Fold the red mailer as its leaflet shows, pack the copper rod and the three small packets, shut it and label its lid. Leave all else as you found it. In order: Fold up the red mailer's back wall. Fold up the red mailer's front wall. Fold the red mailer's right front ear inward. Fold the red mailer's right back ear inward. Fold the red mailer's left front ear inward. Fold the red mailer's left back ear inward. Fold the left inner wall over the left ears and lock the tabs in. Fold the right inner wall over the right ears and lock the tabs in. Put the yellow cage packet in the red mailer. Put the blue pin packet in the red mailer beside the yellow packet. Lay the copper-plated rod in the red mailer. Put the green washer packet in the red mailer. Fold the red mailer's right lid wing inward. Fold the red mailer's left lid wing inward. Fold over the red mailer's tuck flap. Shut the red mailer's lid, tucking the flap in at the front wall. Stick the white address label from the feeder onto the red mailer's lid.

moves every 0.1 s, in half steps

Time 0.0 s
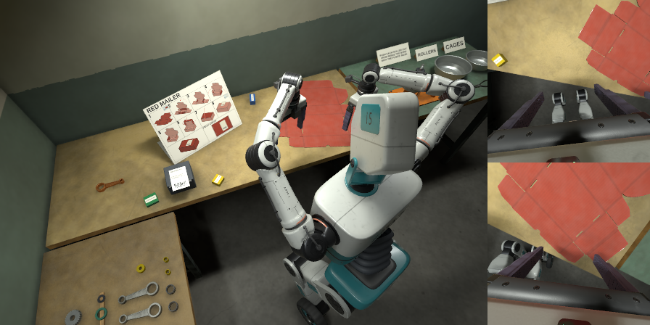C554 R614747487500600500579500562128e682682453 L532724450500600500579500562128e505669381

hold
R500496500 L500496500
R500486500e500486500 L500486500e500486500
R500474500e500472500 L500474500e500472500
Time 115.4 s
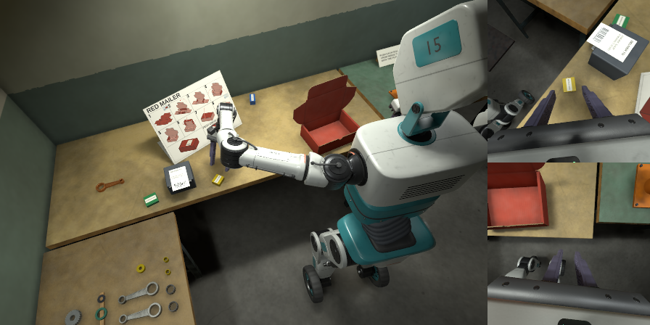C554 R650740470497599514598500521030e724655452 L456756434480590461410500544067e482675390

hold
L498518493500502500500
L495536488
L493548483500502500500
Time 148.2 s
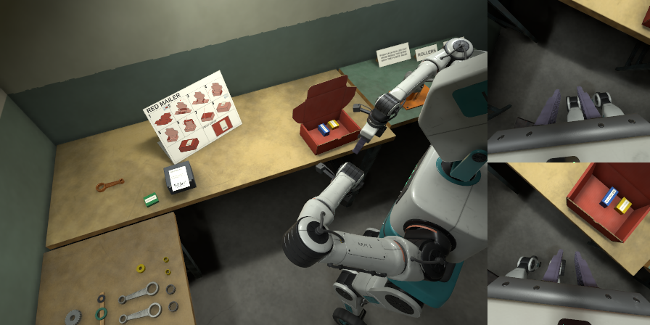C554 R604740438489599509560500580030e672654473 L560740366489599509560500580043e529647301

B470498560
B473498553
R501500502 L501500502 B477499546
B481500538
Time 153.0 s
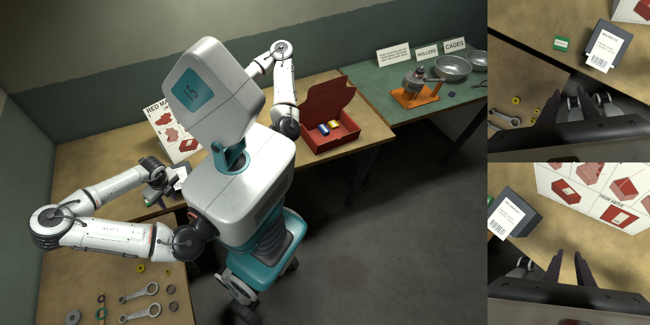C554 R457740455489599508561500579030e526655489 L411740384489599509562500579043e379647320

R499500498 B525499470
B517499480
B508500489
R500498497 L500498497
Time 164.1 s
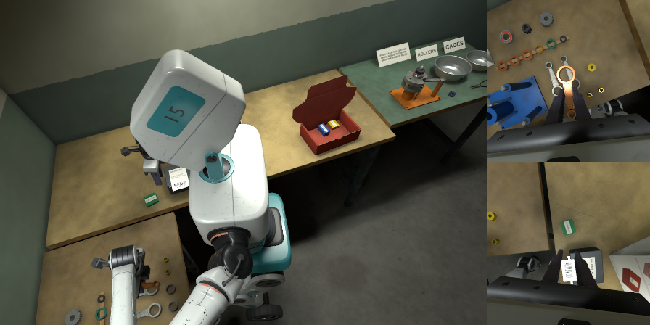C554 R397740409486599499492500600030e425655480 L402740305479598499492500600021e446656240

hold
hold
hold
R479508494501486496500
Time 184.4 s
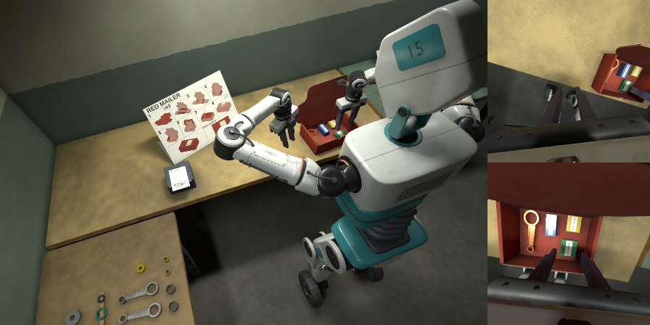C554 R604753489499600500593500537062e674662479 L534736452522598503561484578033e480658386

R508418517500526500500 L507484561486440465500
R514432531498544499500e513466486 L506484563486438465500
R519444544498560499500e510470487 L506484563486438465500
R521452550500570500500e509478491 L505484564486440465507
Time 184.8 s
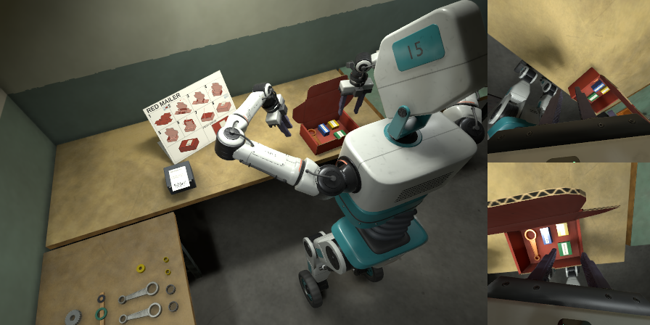C554 R607739497499600500600501501062e677654477 L536733465545589508514484598033e480663389

R523456551501574498500e506480492 L505484564486440465500
R524456551501572498466e503482493 L504484566486440465500
R522456552500572500500e502482492 L504488571488446465500
R523456551500574500500 L509494575491456467500
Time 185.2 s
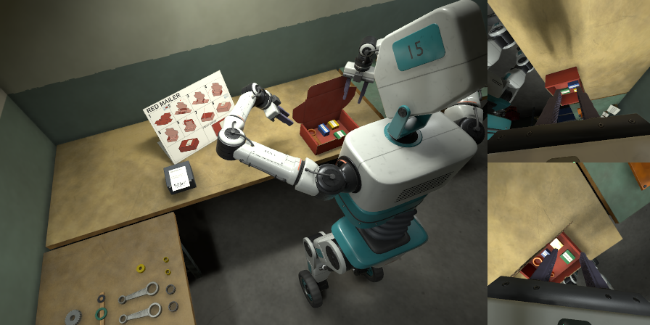C554 R612729508500600500585500448045e678650475 L537730480561576522470497595040e480667392

R523456553500572500500 L521510572499472475500
R522456552500570500500 L535524565504488482500
R515462556500566500500 L551532551505498489500e522526548
R507472561501556498500 L563536534503500493500e522516542
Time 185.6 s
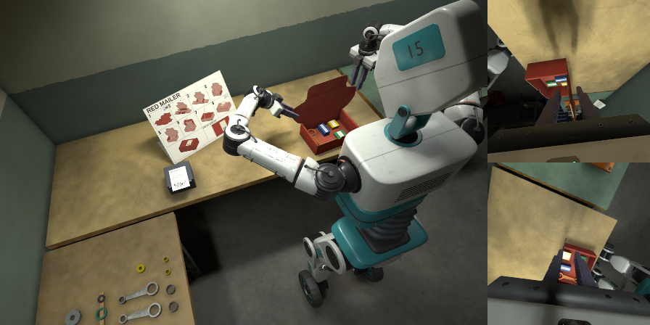C554 R616721518499600499553500415028e676648474 L544734492568568527462501592040e484673402

R492496563501534498500 L569538528504500495500
R480520561501514498500 L568538525504500495500
R480542542 L558530523503498495500
R490554517502500501500 L545524517
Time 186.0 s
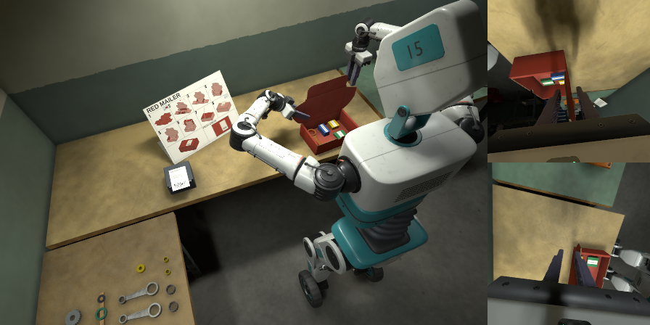C554 R612725530500600499538499407028e665653477 L559743499571565529461501592040e489678409

R498552504 L527512508501500498500
R500542500e503510504 L508504502503500499460
R497524501 L498500499
L498500499500500500500
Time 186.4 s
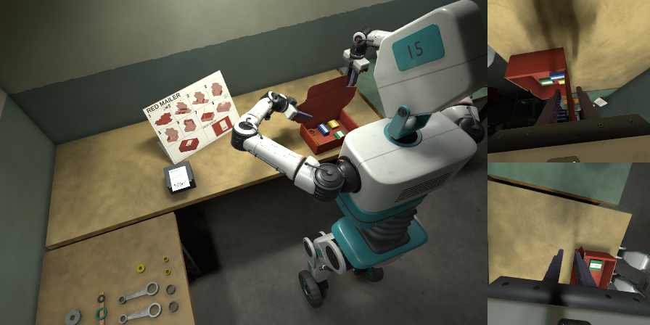C554 R612733531500600500538500408028e665656478 L561744499571564530461500592040e490679411

hold
hold
hold
hold
hold
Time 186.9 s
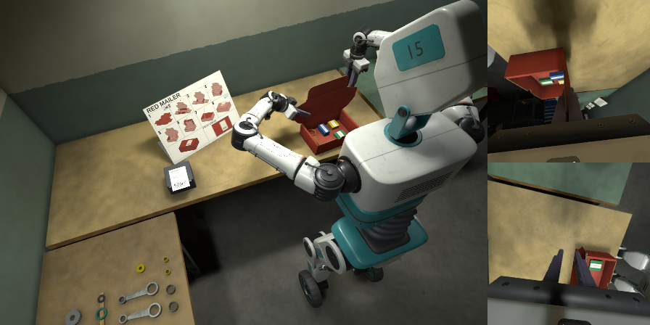C554 R612733531500600500538500408028e665656478 L561744499571564530461500592003e490679411

hold
hold
R510500489500500500528
R516500476
R511500463
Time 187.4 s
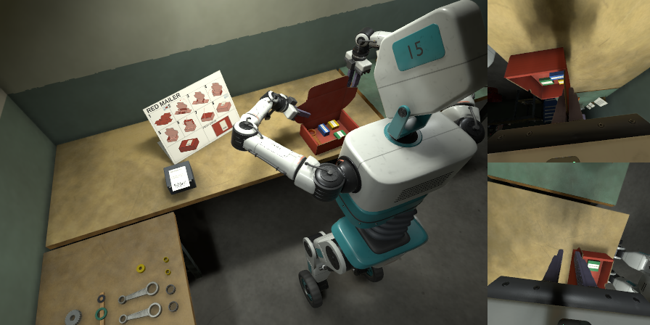C554 R614733527500600500538500408040e669655478 L562744499571564529462500592003e490679411

R500500453
R485500447
R471500449
R459500456
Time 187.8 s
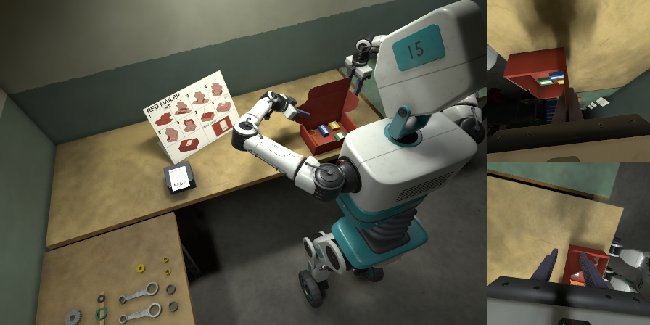C554 R612733518500600501538501408055e673651476 L562744498571564528463500593003e490680411

R452498466
R447498477
R442500486e450498503
R444500491e451498501
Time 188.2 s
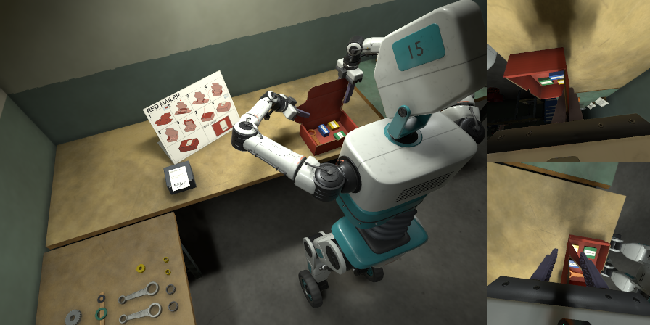C554 R602733513500600500538500408056e666651476 L561744499571564529462500593003e490679411

R452500495500500500460
R469500496500500500460
R484500497500500500460
R493500497
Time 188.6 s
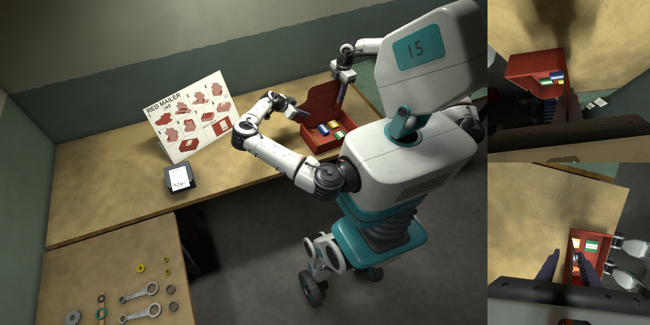C554 R595733512500600500539500408035e659651476 L561744499571564530461500592003e490679411

R498500499502500501462
hold
R501500503
hold
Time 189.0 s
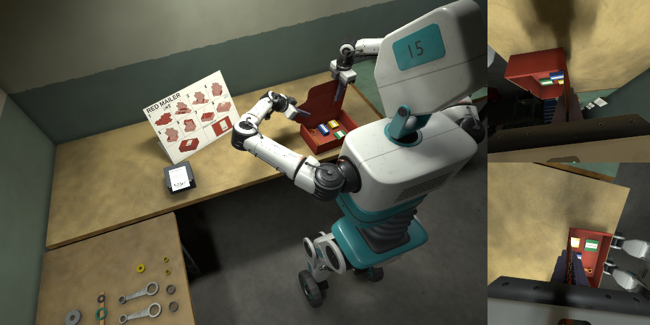C554 R594733512500600500539500408011e659651476 L561744499571564530461500592003e490679411

hold
hold
R499500502500502500496
R499500502500502500504
hold
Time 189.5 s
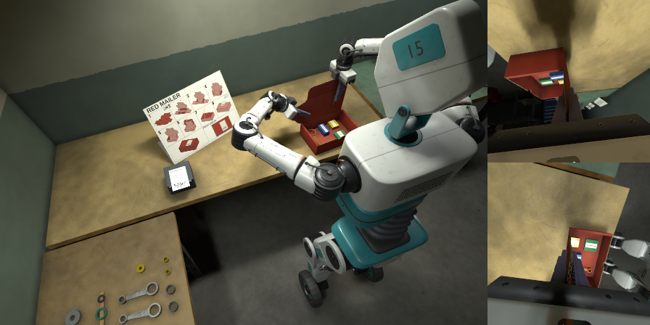C554 R594733512500600500539499408011e659651476 L561744499571564530461500592003e490679411

hold
L500500500500500500525
hold
hold
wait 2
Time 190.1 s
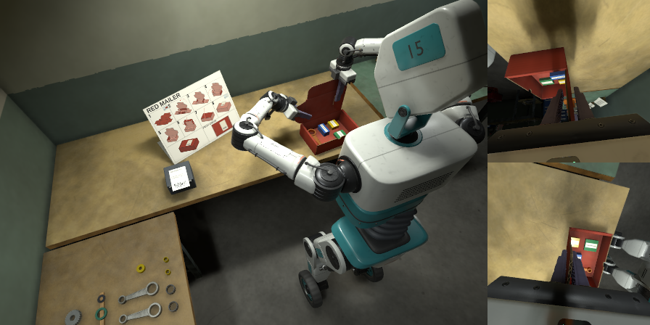C554 R594733512500600500539499408011e659651477 L562744499571564530461500592028e490679411

hold
L486498496499500502500
L465494486497500505500
L447492477497500507500
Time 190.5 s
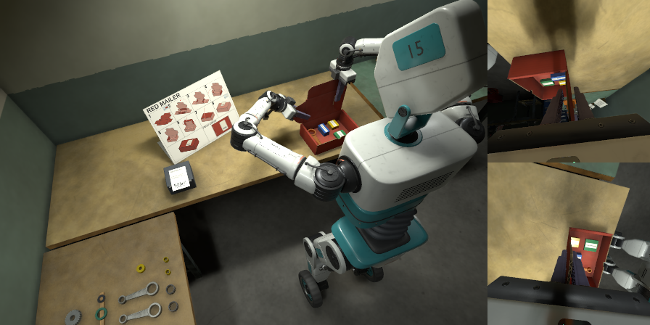C554 R594733512500600500539499408011e659651477 L558743498570566529461500592028e489678409

L438492473497500507500
L434492471497502505500
L431492472498502504500
L436492485
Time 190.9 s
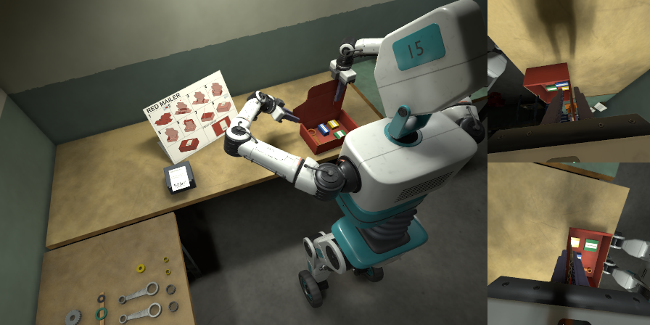C554 R594733512500600500539500408011e659651476 L544741492567569528462500592028e484676402

L445494505499500502500
L467498524e511498519
L494500541
L519502544
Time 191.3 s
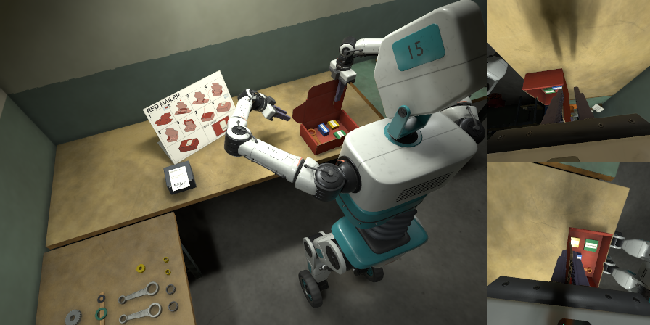C554 R594733512500600500539500408011e659651476 L536740496567569527462500592028e486676405

L538504536
L539502516500498500528
L522500491
L516500472
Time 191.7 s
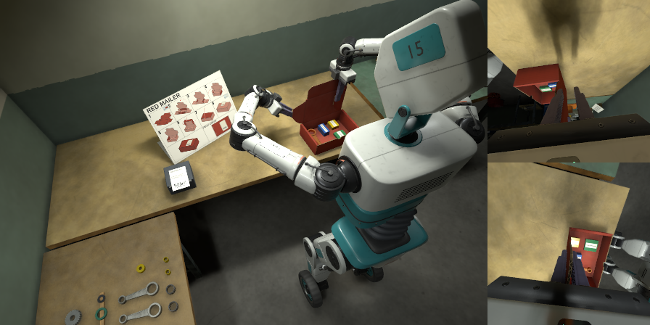C554 R594733512500600500539500408011e659651476 L543741500567570527461501592028e488677409

L525500465
L542500467500502500500
L551500476
L556500489e508486511
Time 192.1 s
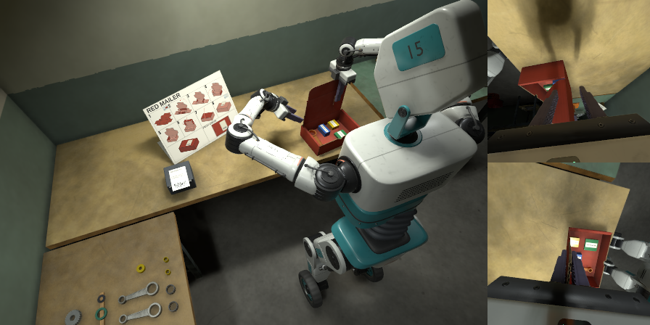C554 R594733512501600500540499408011e659651476 L550741494566570528461500592055e486675405

L557500501
L556500513
L551500528
L545500532
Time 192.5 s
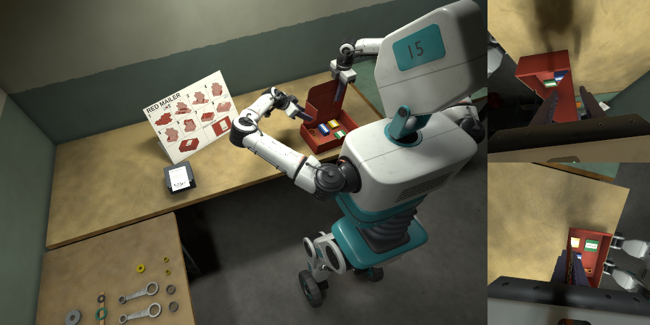C554 R595733512500600500539500408011e659651476 L561741497566570527462500592056e490673411

R498500499 L538500527
L528500520501500498460
L518500513500500500460
L511500505500498500460
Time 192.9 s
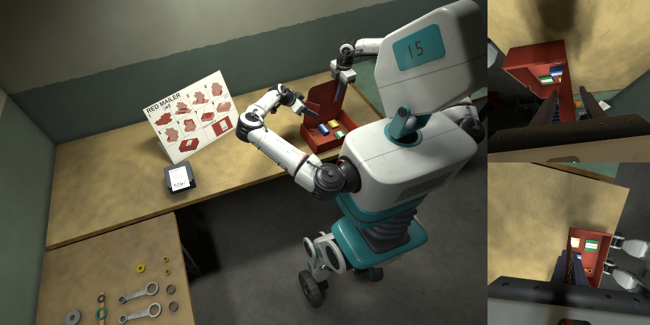C554 R595733512500600500539500408011e659651476 L568741501567570527462501593056e495674416

hold
hold
L495500502500500500475
R502500501500500500500
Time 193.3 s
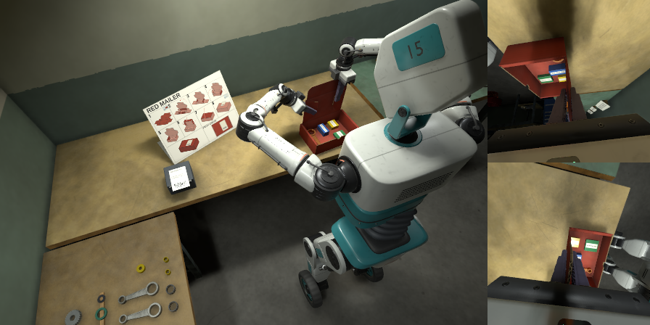C554 R594733512500600500539500408011e659651476 L568741501567569527462501592011e495674416

hold
hold
L500500500500500500497
hold
hold
R502500501500502500535
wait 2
L500500500500498500500
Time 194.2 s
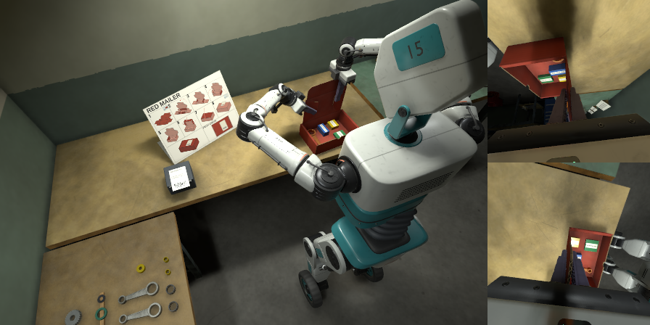C554 R594733512500600500539500408016e659651476 L568741501567569527462500593010e495674416

hold
hold
L500500500
hold
R503484499
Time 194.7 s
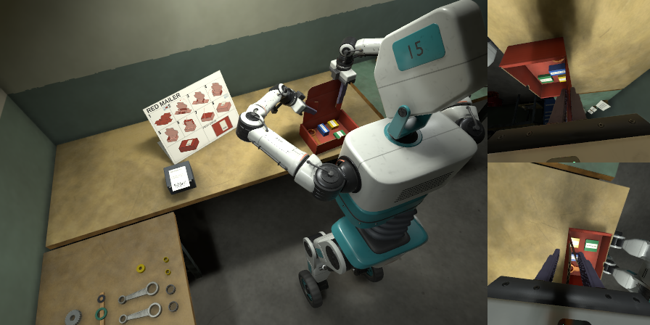C554 R594733512500600500538500408046e659651476 L568741501567569527462500592010e495674416

R507458499
R507432499
R501418498
R490412498
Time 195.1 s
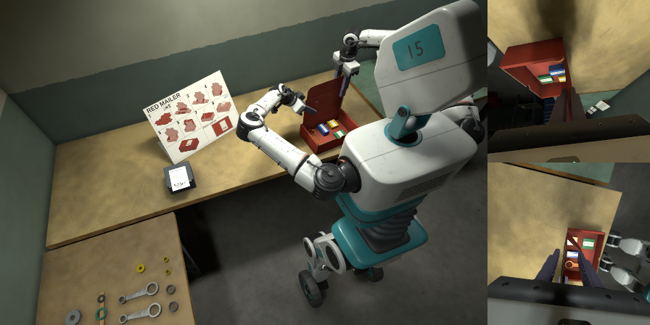C554 R595720512500600500538500408046e660646474 L568741501567569528461500592010e495674416

R483412499e474468481
R473418505e456474481
R463428513
R453452524
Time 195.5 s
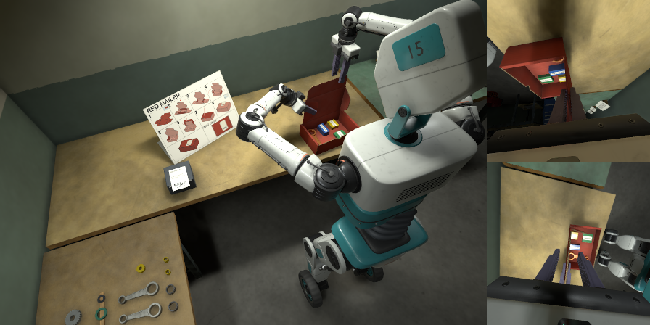C554 R591703513500600500538500408046e651641471 L568741501566569528461500592010e495674416

R450488540
R461524537
R480552519
R499548502
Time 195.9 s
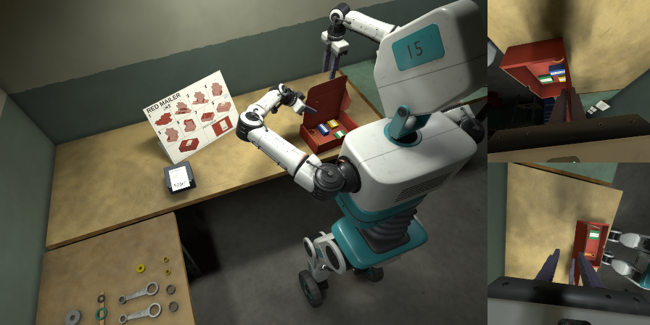C554 R581705519500600499538499408046e637649470 L568741501566569528461500592010e495674416

R510524485
R513506473
R514506465
R515514463
